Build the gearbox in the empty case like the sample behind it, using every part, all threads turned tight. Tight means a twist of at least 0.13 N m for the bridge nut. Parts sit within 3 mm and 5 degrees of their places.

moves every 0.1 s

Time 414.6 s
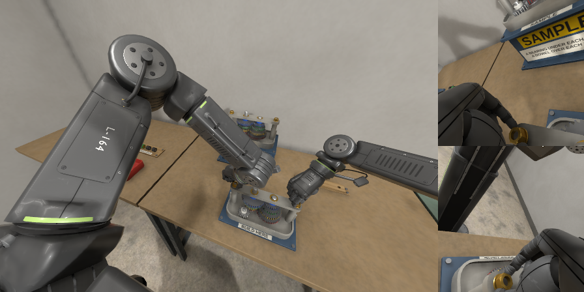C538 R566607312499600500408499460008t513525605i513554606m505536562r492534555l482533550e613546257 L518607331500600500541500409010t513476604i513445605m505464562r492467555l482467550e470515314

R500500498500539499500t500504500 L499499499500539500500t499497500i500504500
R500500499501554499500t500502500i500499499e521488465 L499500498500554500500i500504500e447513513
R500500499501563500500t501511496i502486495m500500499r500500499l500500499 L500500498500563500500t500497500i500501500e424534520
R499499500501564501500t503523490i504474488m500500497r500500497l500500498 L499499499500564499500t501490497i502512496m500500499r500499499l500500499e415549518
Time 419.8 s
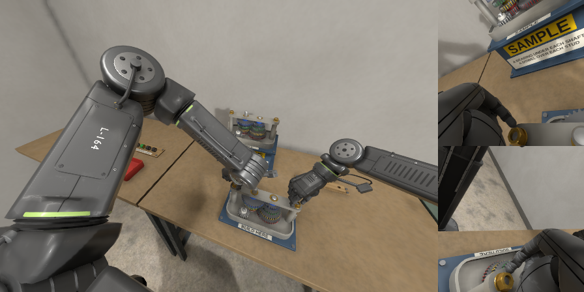C538 R566608312499600500406499465015t513520604i513558605m505537562r491534555l482532550e614549256 L518608331501600500534500406015t513480604i513441605m506464562r491466555l482467550e466517317

L499498498500484501500
hold
hold
hold
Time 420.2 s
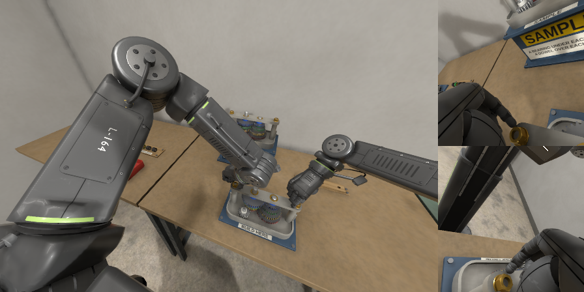C538 R566607312499600500412499453015t513520604i513558605m505537562r491534555l482532550e612548259 L518607331500600500547500412015t513480604i513441605m506464562r491466555l482467550e471516315

R500500499500502500500t500504500i500497500e499498501 L499499500500502500500t500497500i500504500
R500500499500505500500t500505500i500496500e500495499 L499499500500505500500t500496500i500505500e498498499
R500500499500513500500e505494493 L499499499500513500500i500505500e493496499
R499500499501523499500t500504500i500496500 L499499499500523500500t499497500i500505500
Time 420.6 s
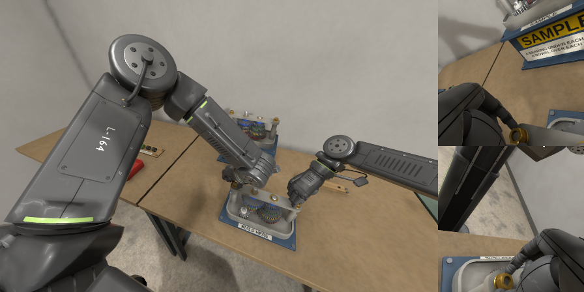C538 R566607312499600500409499459009t513525604i513555605m505537562r491534555l482532550e613546258 L518607331500600500541500409009t513477604i513446606m506464562r491466555l482467550e470515314

R500500499501539499500t500504500i500496500 L499500499500540499500t499497500i500505500
R499499499500554500500t500504500i500500501e521489465 L499500499500554500500e446513513
R499499499500563500500t500504499i500495499 L499500498500563500500t501500500e424533519
R499499499500564501500t502516494i503482493m500500498r500500498l500501499 L499499498500564499500t501488496i503515494m500500499r500500499l500500499e416548517
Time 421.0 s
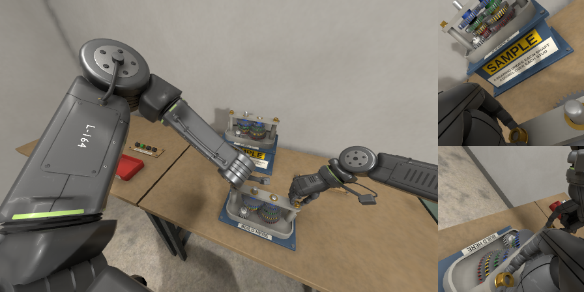C538 R566608312501600500401501517006t512527605i513555606m505537562r491534555l482532550e619542247 L518607331499600499483499401007t513475604i513446606m506464562r491466555l482467550e453518318

R498499499501554501500t502514495i502483494m500500497l500500498 L498499500501554499500t502477490i505527487m500500498r500500497l500500498e430545509
R499499499501542501500t502516495i503482494r500500498 L498499500501542499500t503470486i507534481m500500497e448537503
R499499499501533501500t502518494i503483494m500500497r500500498l500500498 L499499499501533499500i506532482l501500498e463527499
R500499499500531500500t503520493i503482494r500500498e474452508 L499499499500530499500t503471486m500500497r500500498l501500498e471523498
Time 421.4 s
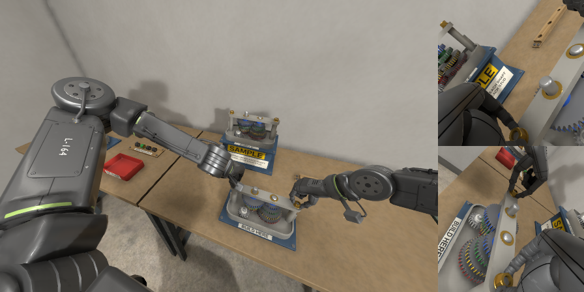C538 R566608312500600500427500568004t512528604i513552605m506537559r492534553l482533548e618529241 L518607331500600500431500427004t513472604i513449605m506464559r492466553l482467548e433532320

R500499498500530500500t503520492i503481492m500500497r500500498l501501498e476461508 L499499499500529499500r500500498e477519497
R499499498499528500500t503521492i503480492r500501498e488482504 L499499500499529500500m500500497r500500498l500500498
R499500498500527501500t502522491i504478491e506509498 L499499499499528500500
R500500499500528500500t503523490i504477490m500500499r500501498l500501499e517528496 L499499499500527500500m500500497r500500498l500500498
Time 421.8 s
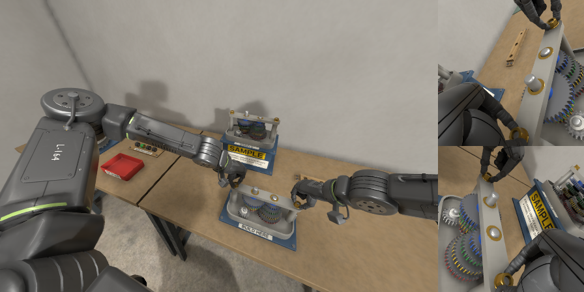C538 R566608311500600499455501589004t512528604i513552605m506537556r492535550l483534546e614520242 L518607331500600500410500457003t514472604i513449605m506464556r492467551l482467546e427535319

R500499499501528500500e518534497 L499499499500527499500e497503499
R500499499501533500500t504525489i504475489m500500499l500501499e515537502 L499499500500532500500e496518502
R499499500501541500500t505525488i503474487 L499499500500539500500m500499498r500499498l500499499e495536506
R500499500500548500500t506526488i503473487m500500499r500501499l500500499 L499499500500546500500
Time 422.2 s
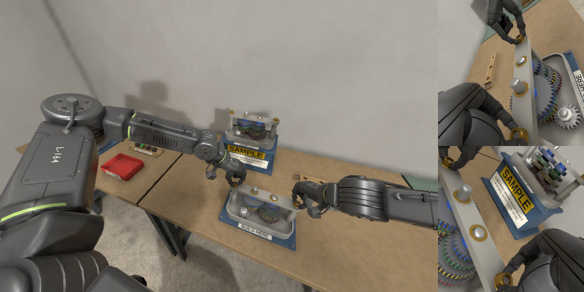C538 R566608312500600500494500600003t511529604i514552605m506537555r492535549l482535545e619532242 L518607331499600501400499495004t514472604i513449605m506463554r492467549l482466544e425540320

R500499500500555500500t506527487i505472486 L499499500499554499500
R500500500500561500500t505529486m500501499e465487545 L499499499499561499500
R499500499500565500500t504530485i506471485m500501499r500500499e446467550 L499499499499566499500
R499499499500566499500t503531484l500500499e431455547 L499499499499567499500e550511515
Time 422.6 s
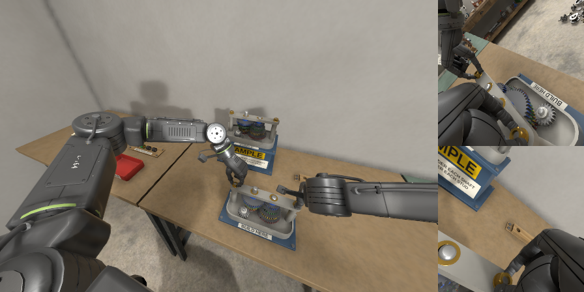C538 R566608312499600500562501579004t514528604i513551605m506538554r492536548l482535544e608528257 L518608332500600501421499562004t514472604i513449605m506463553r492466548l482466544e432551324

R500499499499564499500t503532483i506470484m500500499e427458539 L500499499499565500500e557493512
R500499499500559499500e437472529 L500499498499559500500e563466506
R500499499500541500500e459486518 L500498499500540501500e549462501
R500499499500521500500 L500498499501520501500
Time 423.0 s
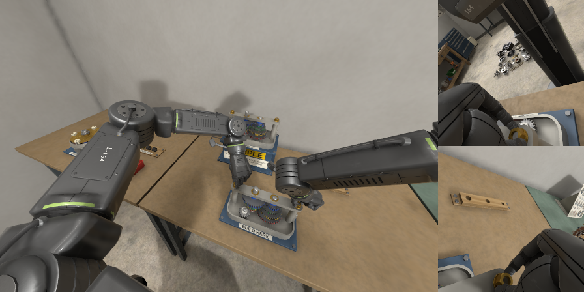C538 R567608311500600500598500520004t513528604i513551605m506538553r492536548l482535543e587516267 L518608331501600499481501598004t513472604i513449605m506463553r492466548l482466544e452543326

hold
hold
hold
R500499499500498501500t504527487i504476488 L500499499500498500500t502476489i505527487r500499500l500499499
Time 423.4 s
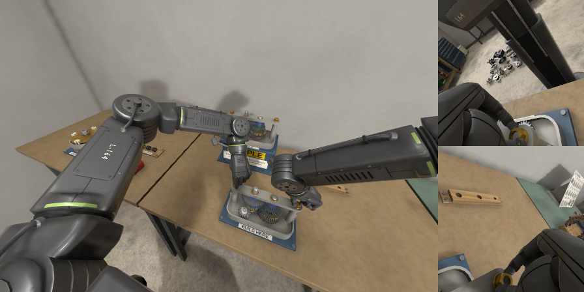C538 R566608312500600500599500514004t513528604i513551605m506538553r492536548l482535543e585516268 L518608331500600500487500599004t513472604i513449605m506463553r492466548l482466544e454541326

R500500499500495501500t501511497i501490497 L500499499500495500500t501490497i502511497
R500500499500487500500t500499500i500501500 L500499499500487500500t500501500i500499500r500501500l500500501
R501500499500477500500t500499500 L500499499500477500500t500501500r500501500l500501501e484496498
R501500499500461500500t499498500i500501500 L500500498500460500500t500502500i499499500e468502497
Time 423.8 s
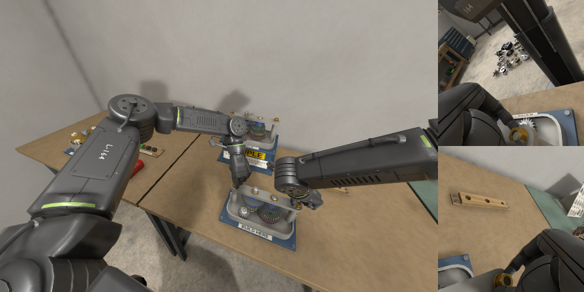C538 R566608312500600500596500528007t513526605i513553605m506538553r492536548l482535543e587515266 L518608331500600500472500596007t513474604i513447606m506463553r492466548l482465544e450541326

R500500499500446500500t499498500i500502500e534499475 L500500498500446500500t500502500i499499500e453507494
R499500498500437501500t499495500i500505500m500500501r500500501l500500501e557517466 L500499499500437499500t501505500i500496500m500500501r500500501
R499499497500434501500t500494499i500505500m500499504r500500503l500500502e572537457 L500499499500434499500t500505500i500495499m500501504r500500503l501501503e455491486
R501499498501436501500t500496500i500504500m500499506r500499503l500499502e572549452 L501499499500436499500i500496499m500502506r500501503
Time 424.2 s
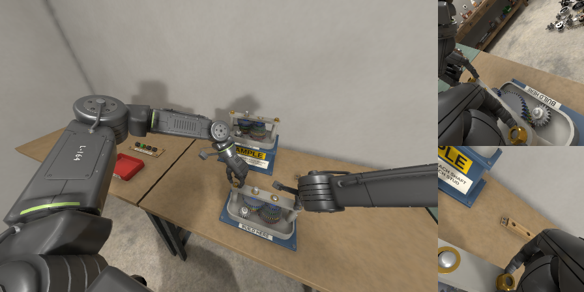C538 R566608312500600499554501584013t513521605i513557605m506537554r492536549l481534544e604519256 L518608331499600501416499554013t513478604i513443606m506463554r492466549l482466545e435540322

R503500498502439500500t500499500i499501500m500499506l501499505e559551452 L503499498500439499500m500501506r500500505e489460484
R503499499502448500500m500500505r500498503e541541460 L502498498500448499500t500500501i500499500m499500505
R502499499501459500500r500498503l500500503 L500498498500459498500m499499504l500500501e521448485
R501499499501467501500e514516482 L498498498499468499500i500501500m500500502r500500502l500500501e515469491
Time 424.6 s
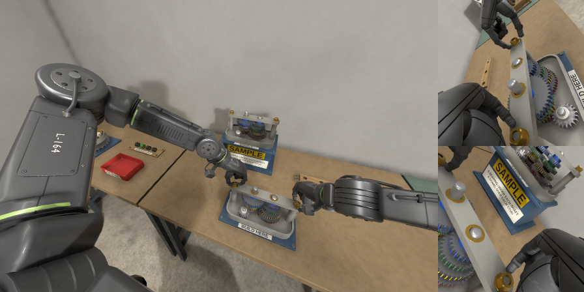C538 R566608312501600499490501599015t513520605i512559605m506536561r492533553l482533549e619533242 L518608332499600501401499490015t513480605i513441605m505464561r492466554l482467547e434523317

R500500499500470501500r500500502l500500501 L498499497499471499500m500499502l500500501e499499499
R499500499500470501500m499500501e505504493 L499500499500470500500i500501500l500500501e487521506
R499499500500465500500r500501502l501499501 L500499501501464499500l500500501
R499499500501459500500e504513499 L500498501501458499500l500500501
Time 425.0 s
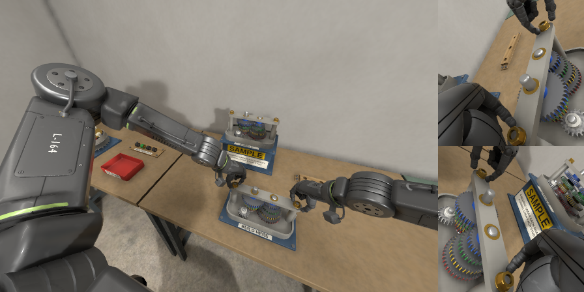C538 R566608311500600499452501588015t513520605i512559605m505536562r492533555l482533550e622535238 L518608331499600500411499454015t513479605i513441605m505463562r492467555l482467548e432526318

R500499501501453500500 L501498501501451499500l500500501
R500500499500444501500 L501499500500444499500l500500501
R500499499500437501500 L501499499500438500500e549499511
R499499498500433502500 L501500499500434500500e568480503
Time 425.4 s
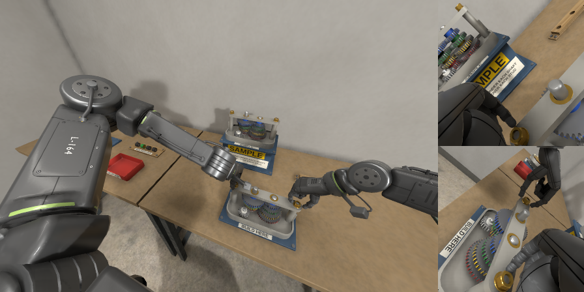C538 R567608312502600499409502541015t513520605i512559605m505536562r492534556l482533550e623546242 L518608331501600499459499409015t513479605i513441605m505463563r492467555l482467549e440530322

R498499499500433502500 L500500498500434501500e579465492
R498499498500437501500e474508543 L499499498501437501500e579461481
R498499498500446501500e472495540 L499498498501446501500e567467477
R498498498500466500500 L499498499501466501500
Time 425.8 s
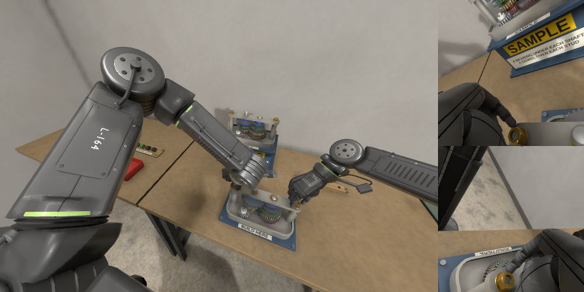C538 R566608312499600500406499465015t513520605i512559605m505536562r492534556l482533550e614550255 L518608331501600500534500406015t513479605i513441605m505463563r492467555l482467550e466518317

R498498499
R498499499500496499500
L498500499500499500500
hold
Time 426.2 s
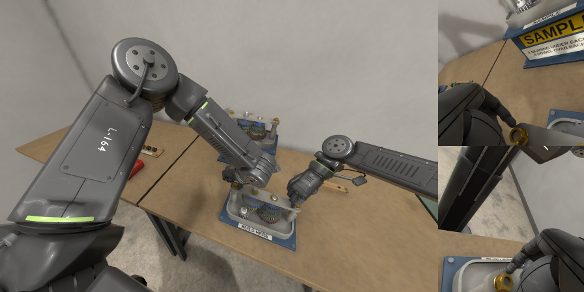C538 R566608312499600500412499453015t513520605i512559605m505536562r492534556l482533550e612548259 L518608331500600500547500412015t513479605i513441605m505463563r492467555l482467550e471516315

hold
R500500499500502500500t500505500i500496500e499495500 L500499499500502500500t500495499i500503500
R499499499500505500500t500506500i500495500e500494499 L499499498500505500500t500494499i500504500
R499499499500513500500i500494500e505494492 L499499498500513500500i500504500
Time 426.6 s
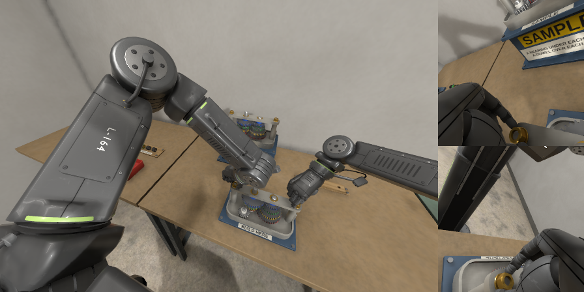C538 R566608312499600500410499457009t513524605i513555605m505536562r492534556l482533550e612547258 L518608331500600500543500410009t513475604i513444605m505463563r492467555l482467550e470516315

R499499498500523499500t500505500i501494500 L499499499500523500500t500496500i500504500e488495499
R500500498500539499500t500505500i501494500 L499499500500539500500i500504500
R500499499501554499500t501505498i501494498e521489465 L499499499500554500500t499497500i500505500e447512512
R500500499501563500500t503517493i503482492m500500498r500500498l500500498e519481462 L499500498500563500500t499500500i500501500e424534519
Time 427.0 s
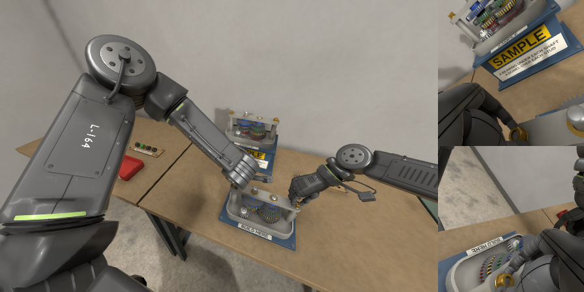C538 R566608312501600500400501507005t512527604i513553606m505537562r492534556l482533550e617544251 L518607331500600500493499400006t513473605i512445606m505463563r492467555l482467550e461515316

R499500500501564501500t504528487i505471485m500500497 L499500498500564499500t500488496i502513495m500500499r500499499e414550518
R499499500501554501500t505530485i506467482r500500497 L498500500501554499500t503477490i505526489m500500497r500500498l500500498e429546509
R500499499501541501500i506469483m500500497l501500498 L499499500501541499500t504470484i507533482r500500497l501500498e449537503
R500499499500532501500t505531484i505471484r500500498 L500499500501533499500i506531483m500500497e464527499
